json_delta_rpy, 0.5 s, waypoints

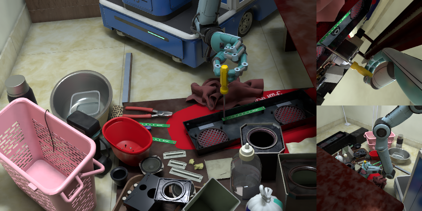R 497 529 224, 91 41 2, -41 91 -2, 17, tips 17 39 147, 29 74 149, 8 74 149, -12 51 66, -26 49 61. Camera 1322 1165 1002, -50 -58 -65, -70 71 -10

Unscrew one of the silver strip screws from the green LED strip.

{"arm": {"position": {"x": 2.2, "y": -4.5, "z": -2.4}, "rotation": {"roll": -0.2, "pitch": 0.2, "yaw": 23.6}, "grip": 0.02, "thumb": {"thumb_x": 2.1, "thumb_y": 29.8, "thumb_z": -11.9}, "index": {"index_x": -2.9, "index_y": -17.1, "index_z": -6.6}, "middle": {"middle_x": -1.0, "middle_y": -14.5, "middle_z": -6.9}, "ring": {"ring_x": -0.2, "ring_y": 0.3, "ring_z": -0.3}, "little": {"little_x": 0.8, "little_y": -0.8, "little_z": 0.8}}}
